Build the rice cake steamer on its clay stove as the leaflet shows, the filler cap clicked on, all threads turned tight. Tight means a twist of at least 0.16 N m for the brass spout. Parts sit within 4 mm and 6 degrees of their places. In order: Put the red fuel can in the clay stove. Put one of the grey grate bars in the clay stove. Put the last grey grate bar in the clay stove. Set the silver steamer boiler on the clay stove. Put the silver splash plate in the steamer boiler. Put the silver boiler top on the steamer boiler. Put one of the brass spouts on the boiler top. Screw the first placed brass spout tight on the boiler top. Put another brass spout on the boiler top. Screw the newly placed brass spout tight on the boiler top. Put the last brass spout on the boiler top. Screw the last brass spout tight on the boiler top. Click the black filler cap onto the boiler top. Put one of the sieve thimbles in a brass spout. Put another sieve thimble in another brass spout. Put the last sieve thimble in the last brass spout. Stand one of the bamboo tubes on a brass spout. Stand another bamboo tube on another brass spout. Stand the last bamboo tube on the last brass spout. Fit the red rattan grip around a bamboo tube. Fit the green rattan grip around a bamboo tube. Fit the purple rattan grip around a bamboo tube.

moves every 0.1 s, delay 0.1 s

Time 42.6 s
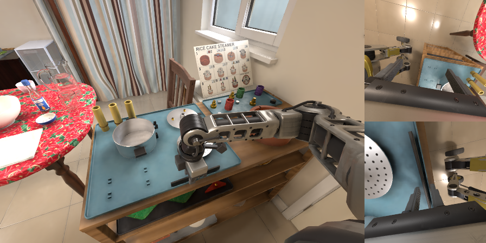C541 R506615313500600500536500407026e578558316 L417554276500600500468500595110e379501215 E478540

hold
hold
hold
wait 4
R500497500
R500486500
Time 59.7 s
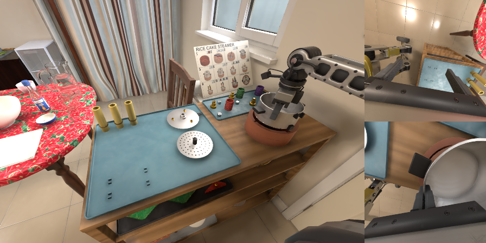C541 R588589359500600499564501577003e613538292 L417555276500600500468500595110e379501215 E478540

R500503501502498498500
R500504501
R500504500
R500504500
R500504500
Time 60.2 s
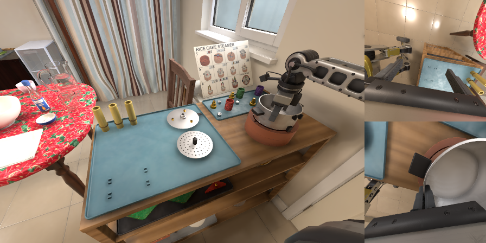C541 R588591359501600500563499578003e613538292 L417555276500600500468500595110e379501215 E478540

R500504500
R500504500
R500504500
R500504500
R500504500
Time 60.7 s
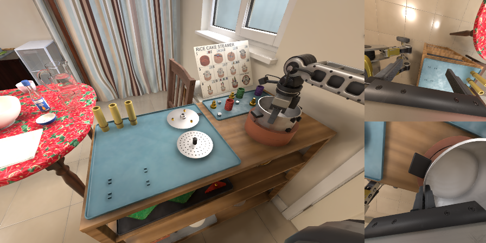C541 R588594359501600501563499578003e613538292 L417555276500600500468500595110e379501215 E478540

R500504500
hold
hold
R500499500
hold
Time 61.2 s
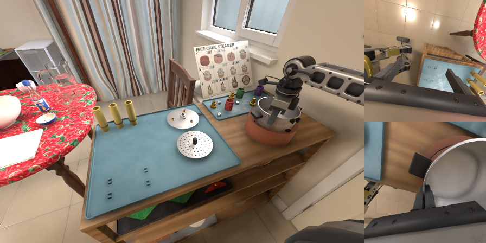C541 R588595359501600501563499578003e613538292 L417555276500600500468500595110e379501215 E478540

R500500501501500499500
hold
R500499500
hold
hold
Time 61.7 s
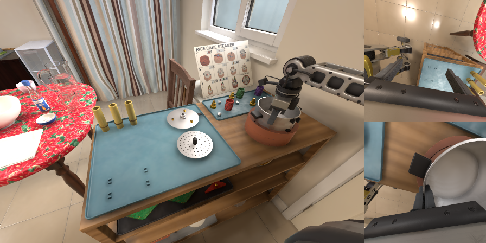C541 R588595359501600501563498578003e613538291 L417555276500600500468500595110e379501215 E478540

hold
R500499500500500500537
R500500500
R500500500500500500500
hold
hold
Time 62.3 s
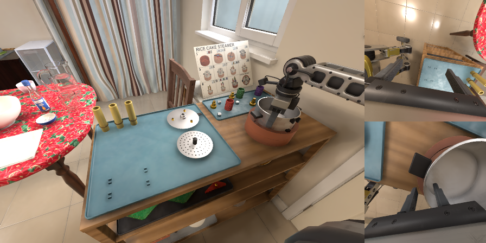C541 R588595360501600501563499578040e613538292 L417555276500600500468500595110e379501215 E478540

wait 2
R500492500
R500480500499500500500
R500468500499497500500
R500462501500492500500
R490468499500483500500
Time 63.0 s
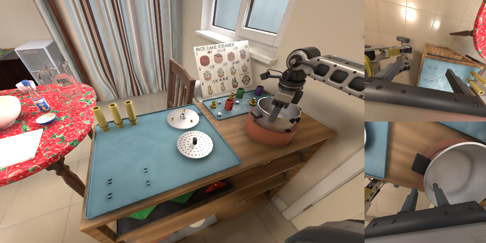C541 R588587360501600500561499579040e613537292 L417555276500600500468500595110e379501215 E478540

R474482496499474500500
R458497495499471500500
R447508493500474500500
R441515491500475501500
R439517491499474501500
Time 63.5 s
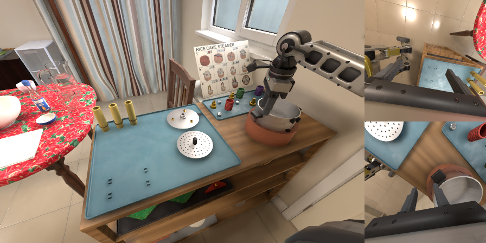C541 R572580358501600500523499597040e609539298 L417555276500600500468500595110e379501215 E478540

R440518492499473500500
R440518492500472500500
R440518491500472501500
R440518491500473501500e465512523
R441518492500475500500e462510522
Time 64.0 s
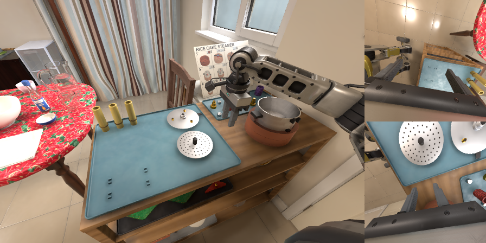C541 R536590353500600499468500595040e591549312 L417555276500600500468500595110e379501215 E478540

R442517492500478500500
R454513493500482500500
R471508496500484501500
R487503498500488501500
R496501500
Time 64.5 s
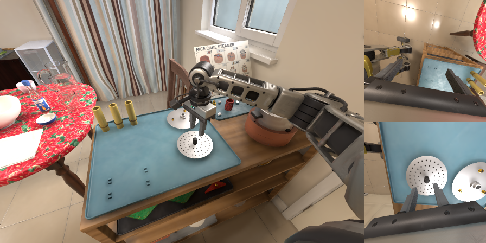C541 R513597350500600499438501578040e577552319 L417555276500600500468500595110e379501215 E478540

hold
R500500500
hold
R502508501
R503521503
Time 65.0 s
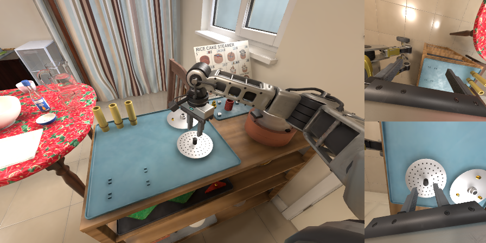C541 R512597350500600499434500576040e576552319 L417555276500600500468500595110e379501215 E478540

R504528503
R502527502
R501524500
R500521500
R500515500
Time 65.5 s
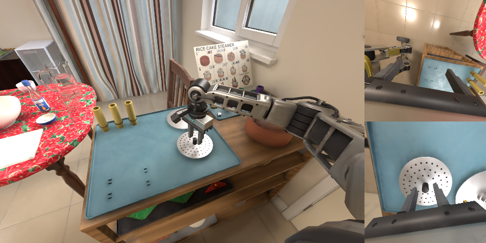C541 R513612350500600499434501576040e577558317 L417555276500600500468500595110e379501215 E478540

hold
hold
R500500500501500500460
hold
R500500500500500500500
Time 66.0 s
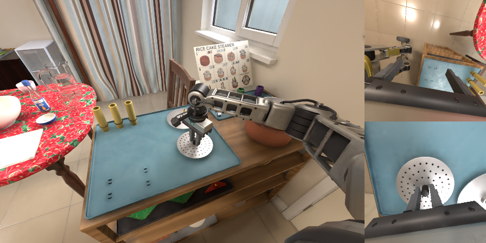C541 R513613351500600500434500576017e577558317 L417555276500600500468500595110e379501215 E478540

hold
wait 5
R500492500
R500478500
R501461500
R502448500
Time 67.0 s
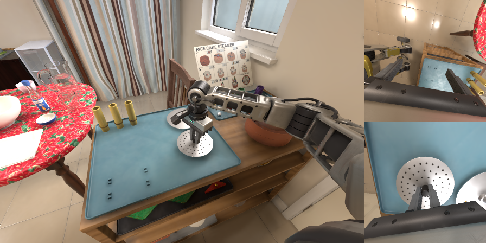C541 R513609350500600500435500576017e577557317 L417555276500600500468500595110e379501215 E478540

R513446503
R529452508
R544464513
R553476515
R557484516
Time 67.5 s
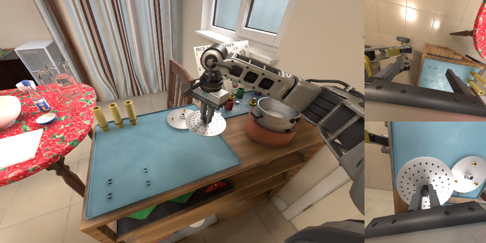C541 R524585354500600500434500576017e584547317 L417555276500600500468500595110e379501215 E478540

R559487517
R559489517
R559489517
R559489517
R559489516
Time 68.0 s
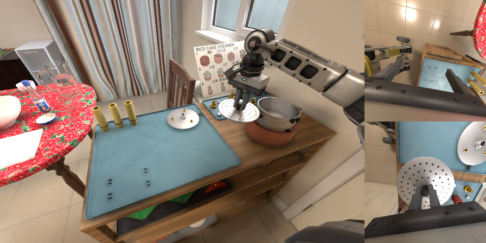C541 R559577363499600500434500576017e601540306 L417555276500600500468500595110e379501215 E478540

R559489516
R559489517
R557493517
R555500516
R543508512
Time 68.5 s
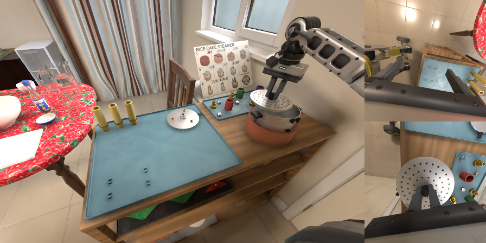C541 R591572372499600499435500576017e603537304 L417555276500600500468500595110e379501215 E478540

R525516507
R510514504
R502507502
hold
hold
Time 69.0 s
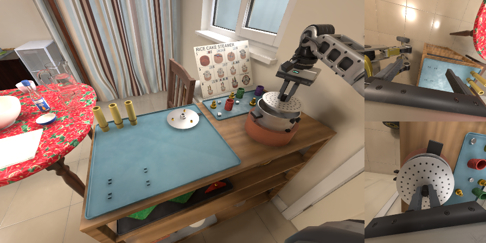C541 R600578374500600500434500576017e603538304 L417555276500600500468500595110e379501215 E478540

hold
hold
R499509500
R498519501
R498523501
R499523501
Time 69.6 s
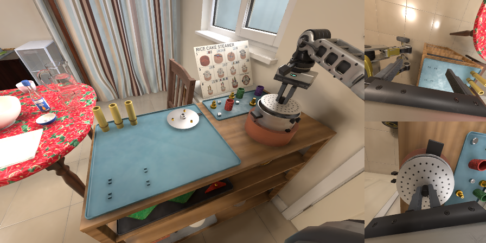C541 R600583375500600500435500576017e603539304 L417555276500600500468500595110e379501215 E478540

R500524500
R500524499
R500521499
R500517500
R500512500
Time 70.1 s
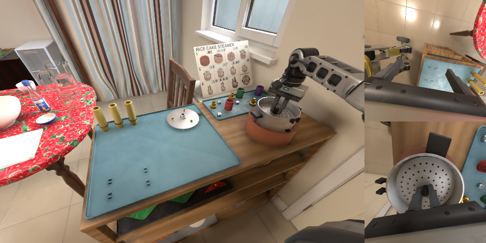C541 R600595375500600500435500576017e604543303 L417555276500600500468500595110e379501215 E478540

R500508500
hold
hold
hold
R500501500500500500527
hold
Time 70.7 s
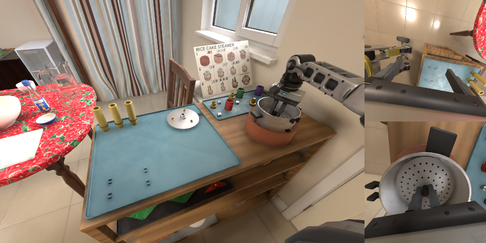C541 R600598375500600500435500576017e604543303 L417555276500600500468500595110e379501215 E478540

hold
hold
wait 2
R500492500
R500480500
R500470500500499500500
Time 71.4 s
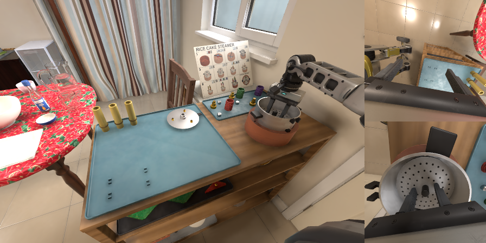C541 R600597375500600500434500576044e604543303 L417555276500600500468500595110e379501215 E478540

R500466500500498500500
R499471500499491500500
R497482500499479501500
R492491501499470501500
R487495502499467501500
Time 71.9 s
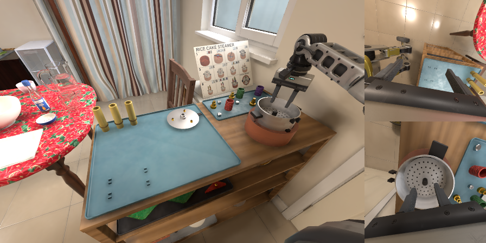C541 R599582375499600499420500560044e603539304 L417555276500600500468500595110e379501215 E478540

R479497504499466500500
R471499505498466500500
R464500506498466500500
R458501507499466500500
R458501507499466500500
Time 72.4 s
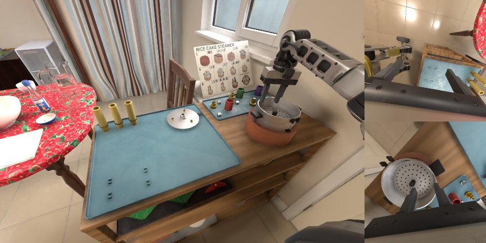C541 R584581377500600496400500500044e596540311 L417555276500600500468500595110e379501215 E478540

R464501506498466500500
R469501506498467500500
R470500506499467500500
R471501505499466499500
R471501505499466499500
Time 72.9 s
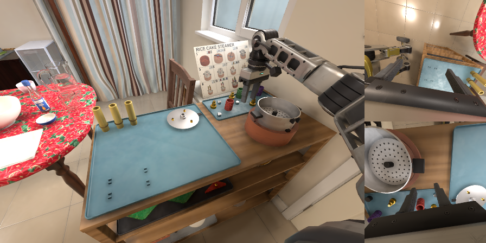C541 R566581381504600495419500441044e585540317 L417555276500600500468500595110e379501215 E478540

R471501506499466499500
R470501506499466499500
R470500506500466499500
R470500506500466499500
R471501506500466499500
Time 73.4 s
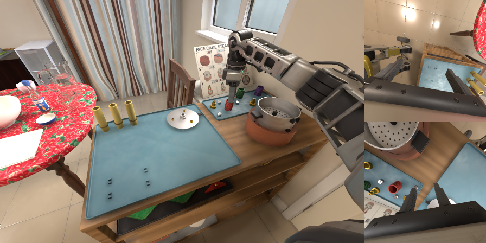C541 R551582384509600497464500407044e577539321 L417555276500600500468500595110e379501215 E478540

R471501506500466499500
R470501507500466499500
R470501507500466499500
R470501506500466499500
R470500506501466499500
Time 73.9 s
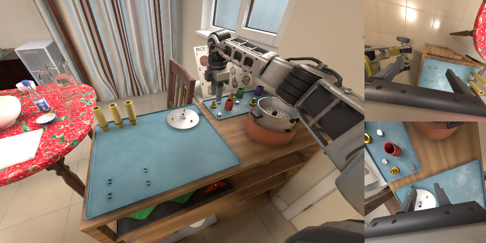C541 R535582387511599503527500404044e566538325 L417555276500600500468500595110e379501215 E478540

R469500507501466499500
R469501507501466499500
R469502506502466499500
R468502506502466499500
R468504507502466499500
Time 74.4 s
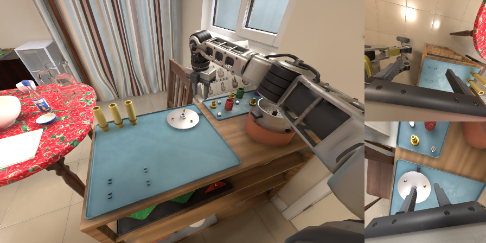C541 R519583391509599511579500438044e556537326 L417555276500600500468500595110e379501215 E478540

R470506506501466500500
R474510505501469500500
R478515505502472500500
R483520503501480500500
R489522502500490500500
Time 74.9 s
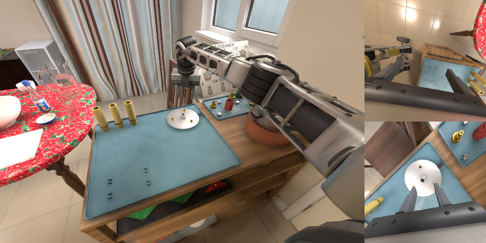C541 R503588394500599517600500497044e544538326 L417555276500600500468500595110e379501215 E478540

R495518501
R498509500
R500502500
hold
hold
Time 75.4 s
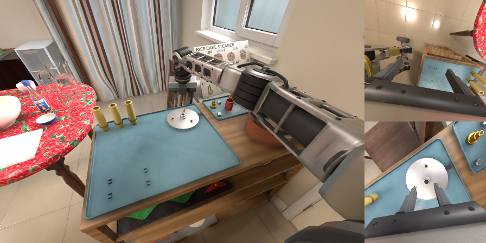C541 R501594394500599517600500502044e542540326 L417555276500600500468500595110e379501215 E478540

R501514501
R501528502
R501535502
R501532502501500500500
R501527501
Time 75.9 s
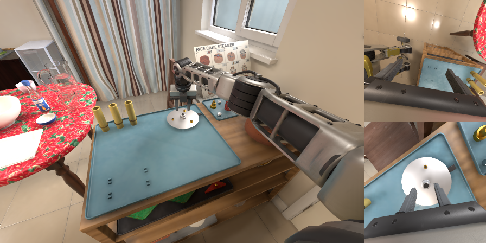C541 R501606395500599517600500502044e539544325 L417555276500600500468500595110e379501215 E478540

R500521500
R500511500
R500504500
hold
hold
R500499500500500500460
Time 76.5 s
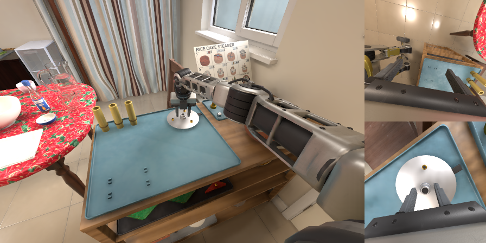C541 R501613395500598518600500502044e537549324 L417555276500600500468500595110e379501215 E478540

R500499500500500500460
R500500500500501500470
hold
R500500500500500500500
hold
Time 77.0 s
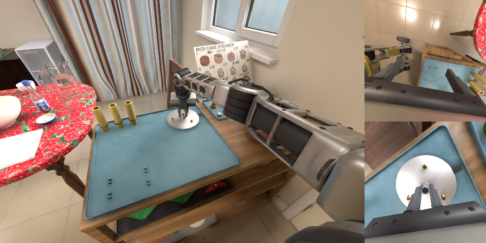C541 R501613395500598518600500501021e537548324 L417555276500600500468500595110e379501215 E478540

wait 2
R500498500
R500486500500502500500
R500471500500505500500
R500454500500511500500
R502444500500518500500
R508440499500525500500
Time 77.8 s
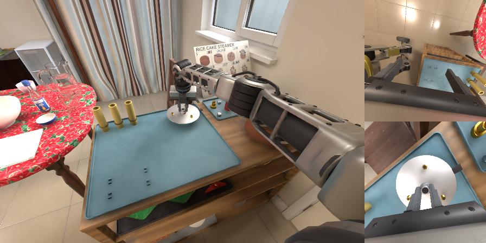C541 R501602395501598518600500493021e540544325 L417555276500600500468500595110e379501215 E478540

R518443496500528500500
R535455493500529500500
R550469490500528500500
R559484489499526500500
R561493488499523500500
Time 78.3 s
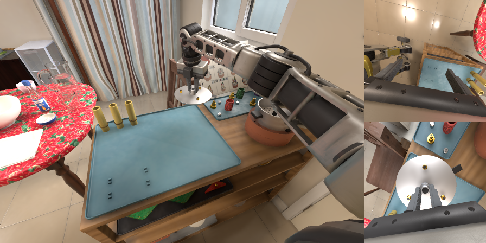C541 R515576392510598515584500446021e552532326 L417555276500600500468500595110e379501215 E478540

R562499487500522500500
R563500487500523500500
R562500487499523500500
R561499487499522500500
R561499487500522500500
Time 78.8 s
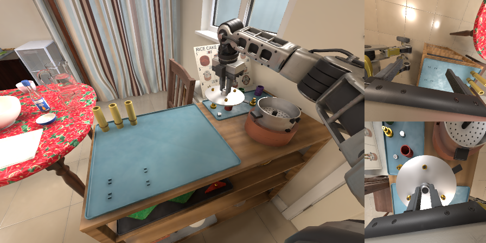C541 R548575386515598509553500416021e579534321 L417555276500600500468500595110e379501215 E478540

R562499487500523500500
R562499487500522500500
R561499487500521499500
R559500487500520499500
R555502489500518500500
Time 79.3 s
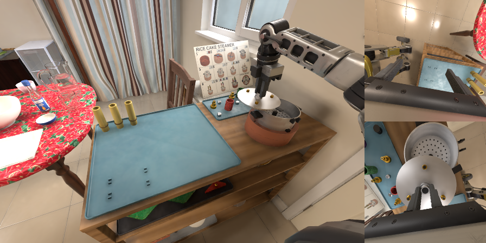C541 R581574378517598503515500401021e596534310 L417555276500600500468500595110e379501215 E478540

R541505492500515500500
R524507495500511500500
R510505498500506499500
hold
hold
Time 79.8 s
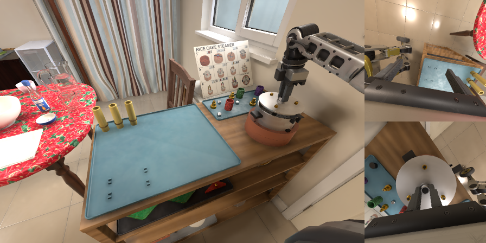C541 R600577374518598498490500400021e602534305 L417555276500600500468500595110e379501215 E478540

hold
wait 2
R499501500500500501500
R500503501
R500505501
R500505500
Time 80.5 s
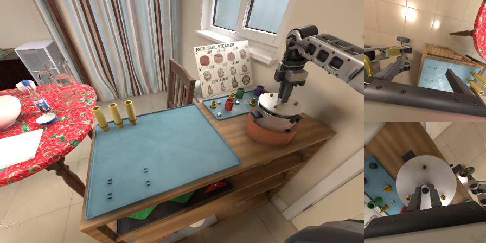C541 R600578375517599498490500400021e602534305 L417555276500600500468500595110e379501215 E478540

R500505500
R500504500
R500504500
R500504500
R500505499
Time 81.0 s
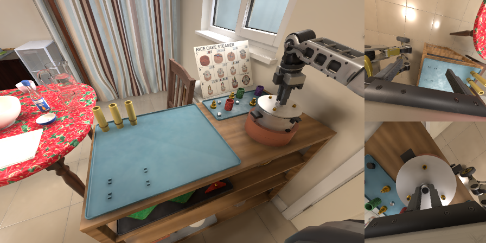C541 R600581375517599498491500400021e602535305 L417555276500600500468500595110e379501215 E478540

R500504499
R500502500
hold
hold
R500500500
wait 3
R500500500500500500523
hold
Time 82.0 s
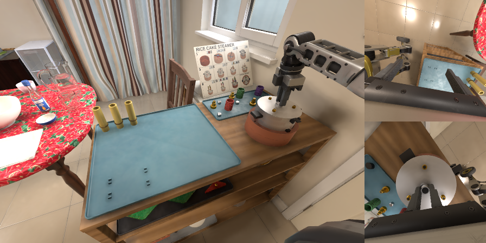C541 R600582375517599498490500400021e603536305 L417555276500600500468500595110e379501215 E478540

hold
hold
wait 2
R500496500500501500500
R499485498500502501500
R496479489500505503500
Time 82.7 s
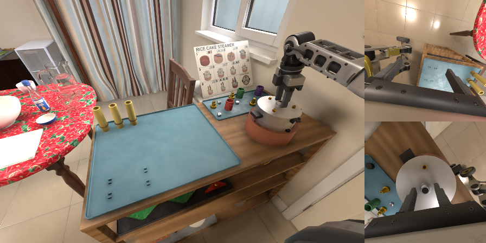C541 R600581375517599498490500401044e603535305 L417555276500600500468500595110e379501215 E478540

R492484468501508504500
R490493450501509504500
R489497442500508503500
R487499441500507503500
R486500441500508504500
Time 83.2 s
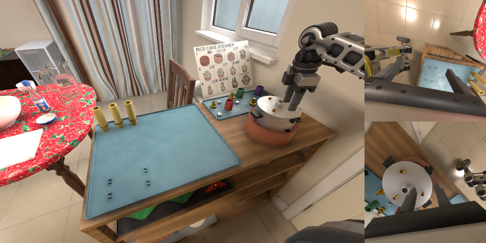C541 R596575356511599498478501403044e614533291 L416555276500600500468500595110e379501215 E478540

R486501441500509505500
R487501442500509505500
R487501442500509504500e512493451
R487500443500508504500e508497452
R488500450500506503500
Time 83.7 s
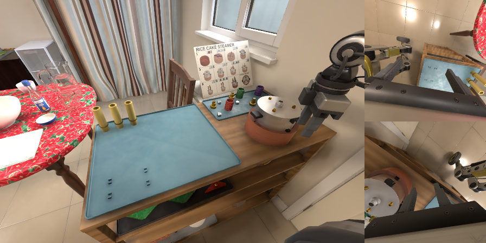C541 R589575325505600499463501407044e623528265 L417555276500600500468500595110e379501215 E478540

R491501463500506503500
R494501477500506503500
R497500490
R499500497
hold
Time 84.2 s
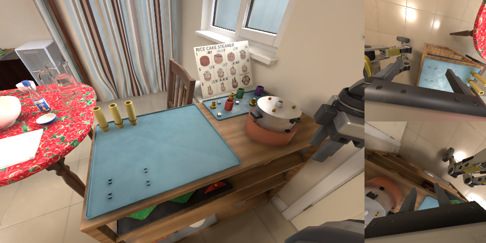C541 R584575308500600500454500411044e624528249 L417555276500600500468500595110e379501215 E478540

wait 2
B500500496
B500500491
B500500485
B500500480
B500500475
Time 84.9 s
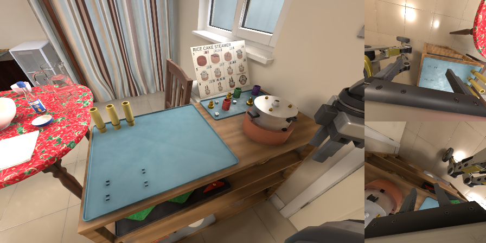C541 R584575308500600500454500411044e625528248 L417555276500600500468500595110e379501216 E478540

R501500500 B500500470
B500500464
B500500459
L501500501 B500500455
B500500450
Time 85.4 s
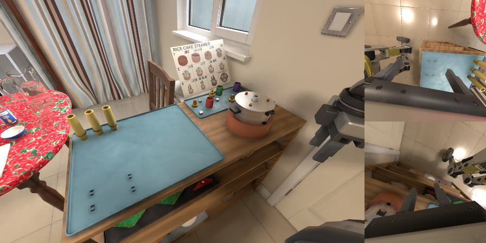C541 R585575308500600500454500411044e624528249 L417555276500600500468500595110e379501215 E478540

B500500446
B500500442
R500500499 B500500438
B500500434
B500500430
